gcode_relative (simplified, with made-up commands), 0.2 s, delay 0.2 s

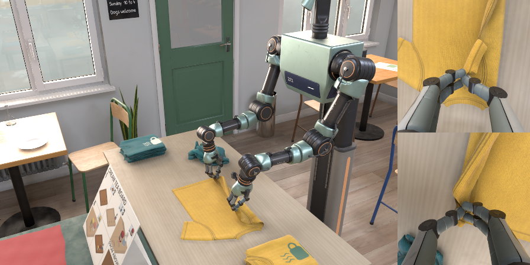R 453 -191 41, -17 11 -98, 95 29 -13, 0, tips 0 -7 143, 12 5 144, -12 6 144. L 514 113 77, 9 -26 -96, -100 -1 -9, 0, tips 0 4 143, 12 -4 145, -12 -7 146. Base. Camera 1163 1206 1035, -37 -82 -43, -91 42 -4

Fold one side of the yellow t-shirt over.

T1 G91 G1 X3.6 Y-0.5 Z-3.5 A-0.4 B1.4 C-1.7 S0.0
T2 G91 G1 X8.5 Y-0.2 Z-12.6 A1.3 B0.7 C-0.5 S0.0
